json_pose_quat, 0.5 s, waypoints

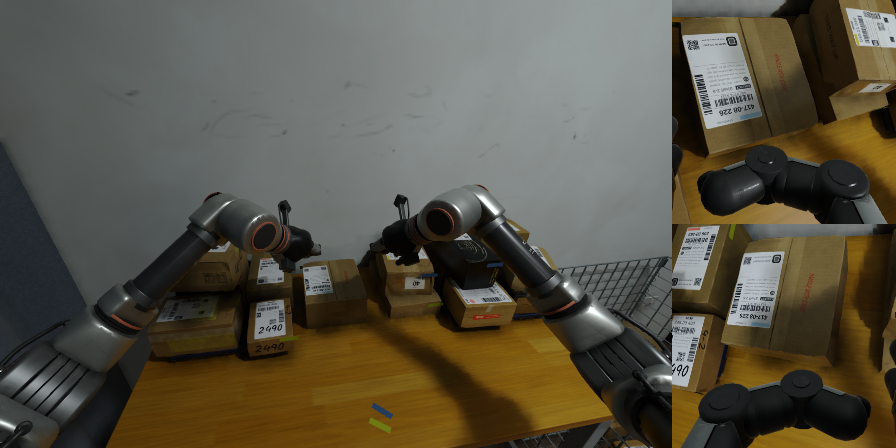R 697 -194 261, 62 36 -70, 25 -93 -26, 31, tips 0 25 99, 23 74 147, 0 74 147, -23 74 147. L 714 -51 258, 57 -48 -66, -35 -87 34, 31, tips 0 -25 100, 23 -74 147, 0 -74 147, -23 -74 147. Base. Camera 141 -14 636, 88 -14 -46, -15 -99 0
{"right": {"position": [0.697, -0.194, 0.261], "rotation": [0.167, -0.918, -0.072, -0.352], "gripper": 0.031, "thumb": [0.000, 0.025, 0.099], "index": [0.023, 0.074, 0.147], "middle": [0.000, 0.074, 0.147], "ring": [-0.023, 0.074, 0.147]}, "left": {"position": [0.714, -0.051, 0.258], "rotation": [0.227, 0.905, -0.105, 0.343], "gripper": 0.031, "thumb": [0.000, -0.025, 0.100], "index": [0.023, -0.074, 0.147], "middle": [0.000, -0.074, 0.147], "ring": [-0.023, -0.074, 0.147]}, "base": [0.000, 0.000, 0.000]}

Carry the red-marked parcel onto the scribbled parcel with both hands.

{"right": {"position": [0.776, -0.156, 0.179], "rotation": [0.211, -0.921, -0.073, -0.319]}, "left": {"position": [0.776, -0.076, 0.177], "rotation": [0.213, 0.921, -0.076, 0.317], "thumb": [0.000, -0.026, 0.100]}}
